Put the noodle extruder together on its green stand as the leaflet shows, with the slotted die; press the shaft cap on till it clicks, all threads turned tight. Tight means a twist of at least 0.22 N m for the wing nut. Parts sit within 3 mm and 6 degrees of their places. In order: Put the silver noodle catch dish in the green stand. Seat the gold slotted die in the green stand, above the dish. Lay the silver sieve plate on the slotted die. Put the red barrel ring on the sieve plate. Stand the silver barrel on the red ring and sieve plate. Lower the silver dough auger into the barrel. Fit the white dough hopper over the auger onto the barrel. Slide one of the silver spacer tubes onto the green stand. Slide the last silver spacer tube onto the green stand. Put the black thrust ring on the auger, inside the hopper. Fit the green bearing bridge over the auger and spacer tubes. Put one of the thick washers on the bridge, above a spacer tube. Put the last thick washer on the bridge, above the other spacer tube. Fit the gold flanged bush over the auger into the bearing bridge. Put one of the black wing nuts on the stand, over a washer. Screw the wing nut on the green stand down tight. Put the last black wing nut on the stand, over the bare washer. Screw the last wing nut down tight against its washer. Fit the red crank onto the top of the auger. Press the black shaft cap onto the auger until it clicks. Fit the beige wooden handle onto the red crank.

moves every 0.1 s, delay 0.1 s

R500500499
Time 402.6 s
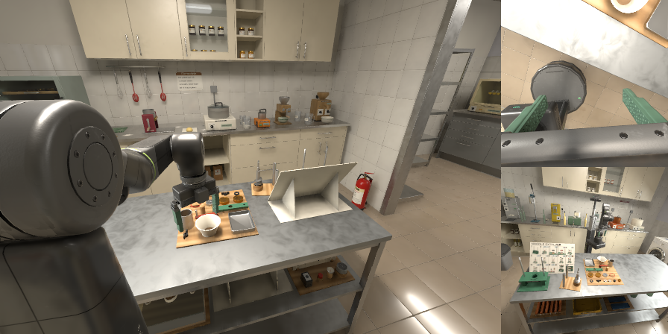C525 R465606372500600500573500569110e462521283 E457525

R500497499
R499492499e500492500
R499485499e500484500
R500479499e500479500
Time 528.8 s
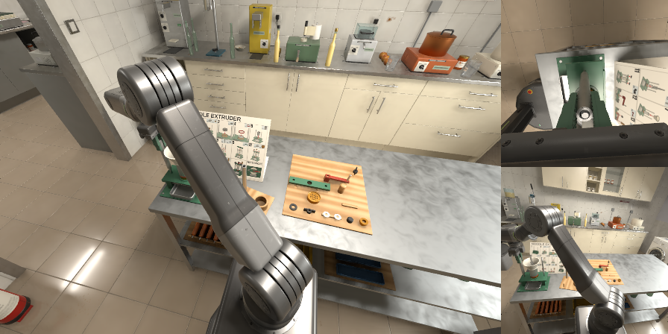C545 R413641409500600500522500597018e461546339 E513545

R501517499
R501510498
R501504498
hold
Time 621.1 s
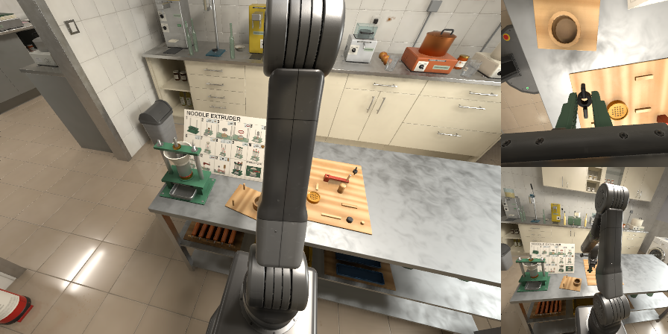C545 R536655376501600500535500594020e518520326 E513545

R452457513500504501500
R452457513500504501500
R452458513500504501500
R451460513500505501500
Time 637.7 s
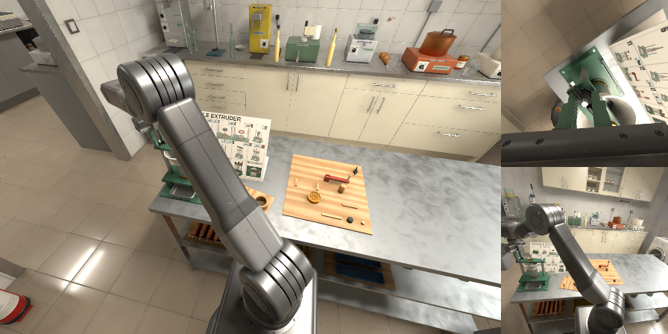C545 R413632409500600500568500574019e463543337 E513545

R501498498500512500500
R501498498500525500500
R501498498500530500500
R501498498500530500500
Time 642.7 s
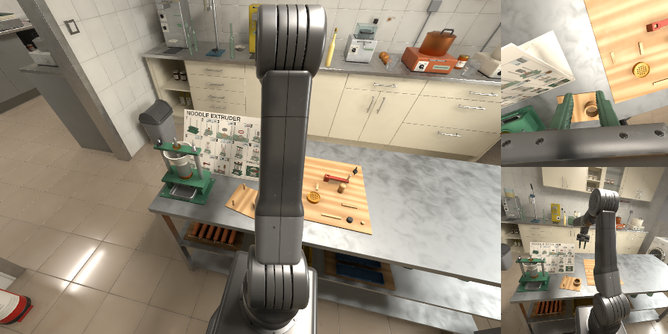C545 R542629419499600500587501451032e521527339 E513545

R561522503
R560524504500499499500
R559525504
R558526503
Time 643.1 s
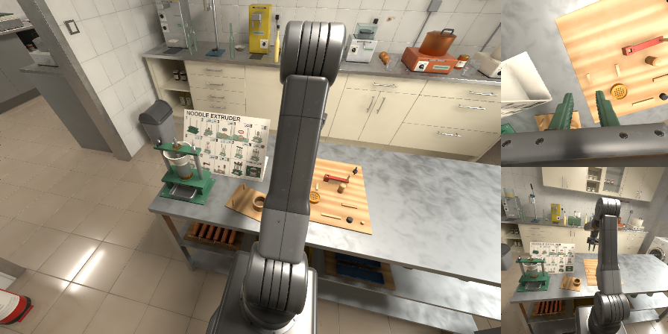C545 R569639421500600500587500451032e534535348 E513545

R558528503
R558529503
R558528504500499500500
R557528504
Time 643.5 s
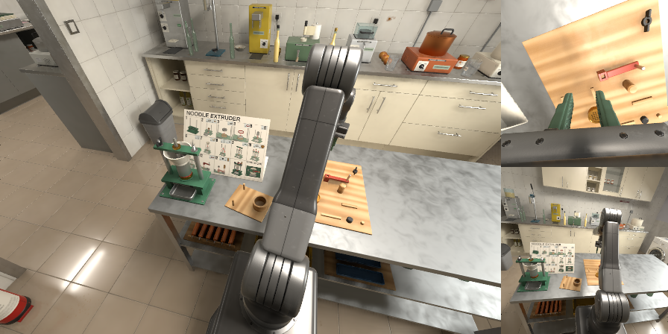C545 R594652422499600500588501452032e548547356 E513545

R557529503
R557528503
R557528504
R555528504501499499500
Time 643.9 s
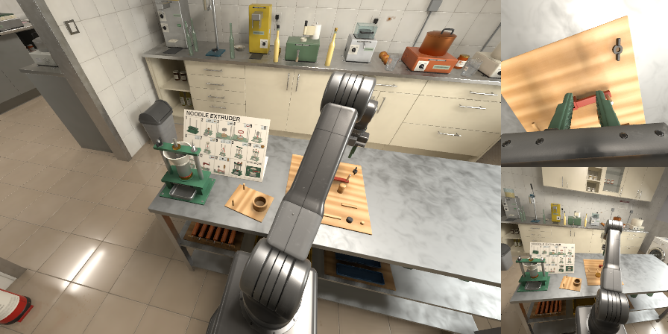C545 R620664424499600500588501452032e564564363 E513545

R548527503
R538525502
R523524501
R510522500
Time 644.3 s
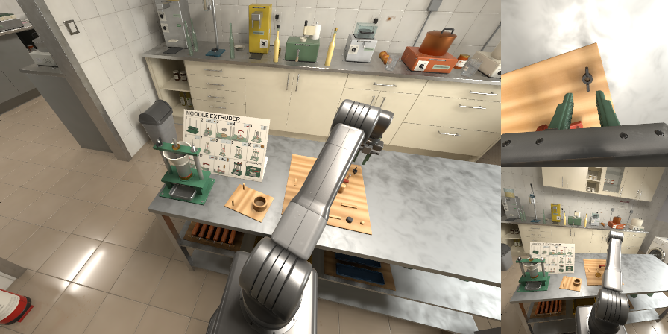C545 R636676425499600500588501453032e575582365 E513545

R501512500
R499503500
hold
hold
hold
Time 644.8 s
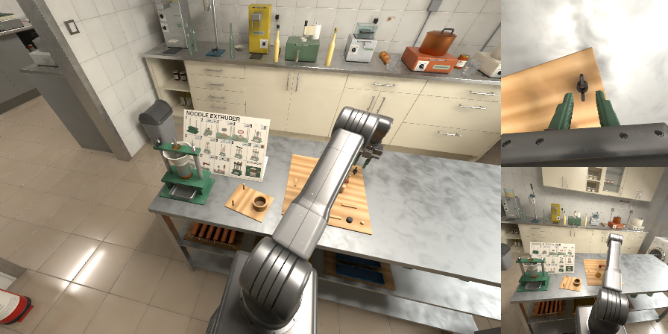C545 R637680425500600500588500453032e576585366 E513545

hold
R497498500
R496498500
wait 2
R499510499
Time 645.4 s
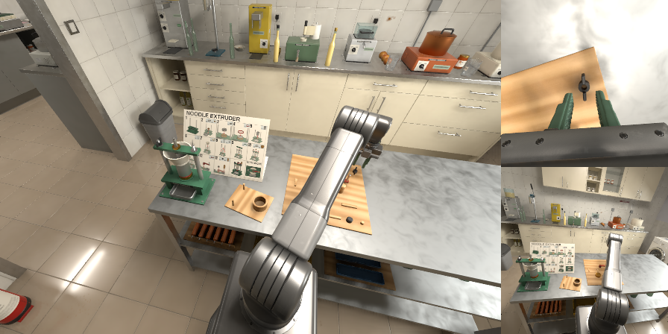C545 R637680425500600500588500453032e575584366 E513545

R499521500500501500500
R499526500
R498523500
R498513500
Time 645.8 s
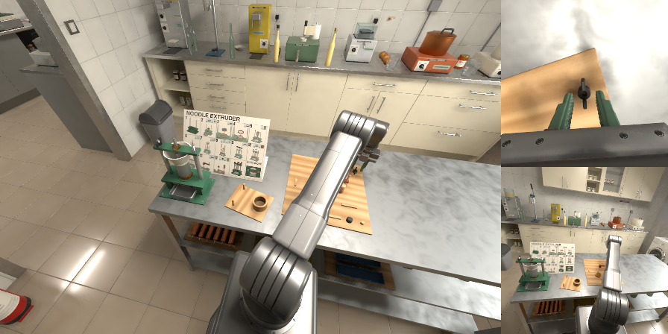C545 R637689426500600500588501452032e576590368 E513545

hold
R499499499
R499499499500501500468
hold
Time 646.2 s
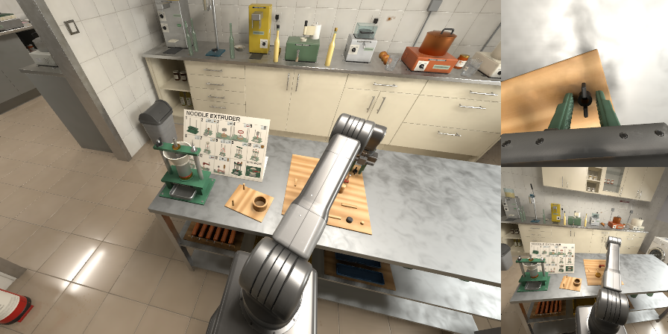C545 R636691426500600500588500452032e576591368 E513545

R499499499
hold
hold
hold
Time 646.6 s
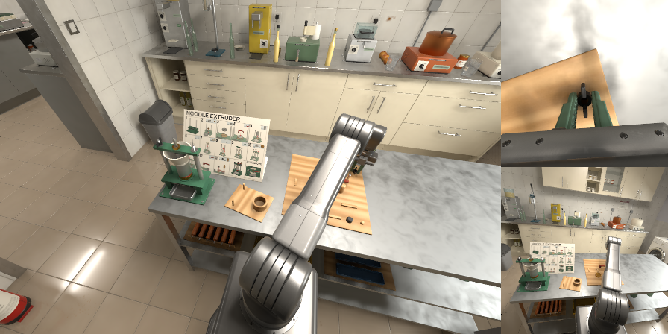C545 R637691426499600500587501451020e576591368 E513545

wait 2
R499488499
R497477499
R491465498500499499500
R482460497500498500500
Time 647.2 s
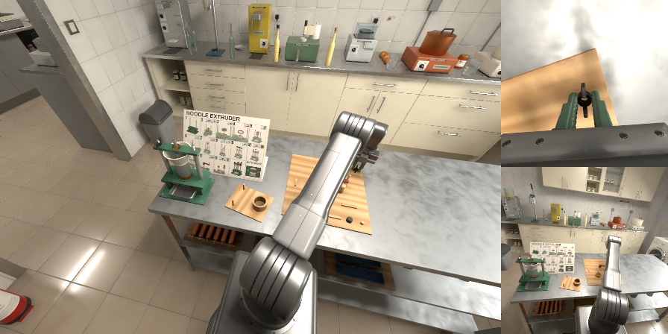C545 R636685426500600500588500452020e574584367 E513545

R471463496500498500500
R461472494500497500500
R451477493500496500500
R443479492500495500500
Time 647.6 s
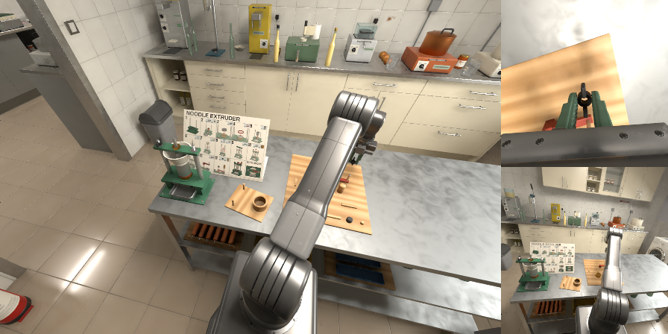C545 R622671424500600501589500455020e564565363 E513545

R439481491499495500500
R439481491499495501500
R439481491500495501500
R439481491500495500500
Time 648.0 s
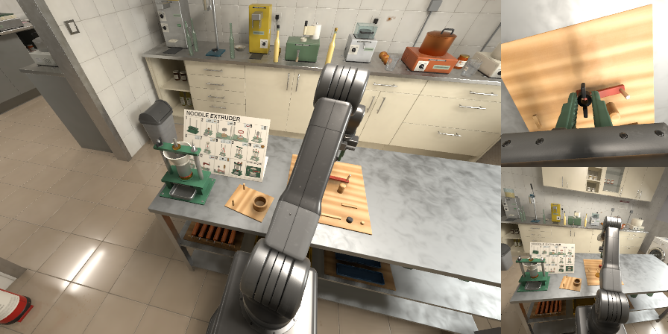C545 R597663421500600500593500462020e549549358 E513545

R439481491500495500500
R440481492500495501500
R440481491500495501500
R439481491499495500500
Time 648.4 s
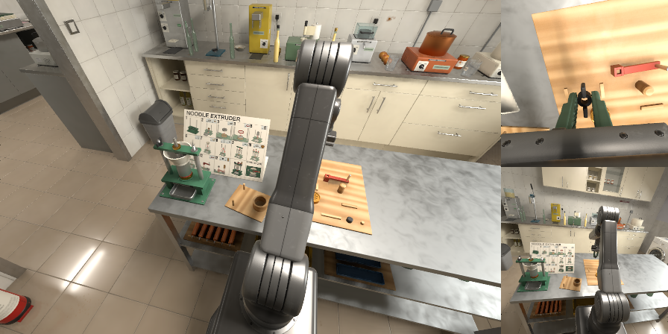C545 R570655417500600501595500469020e534538351 E513545

R439481491499495500500
R440481492500495501500
R440481491500495501500
R440481491500495501500
